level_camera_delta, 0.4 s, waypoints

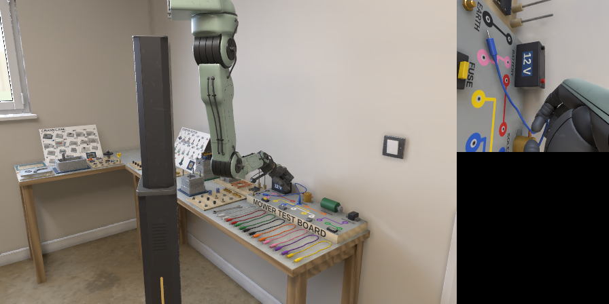R 311 570 1560, 67 73 -14, 22 -2 98, 5, tips 22 39 129, 24 73 131, 8 52 89, -14 48 80. Base. Camera 671, 0 23 97, 100 0 0

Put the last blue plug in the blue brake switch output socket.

R466490532512505543501t500499500i500500500m500500499r500500500 B500500500
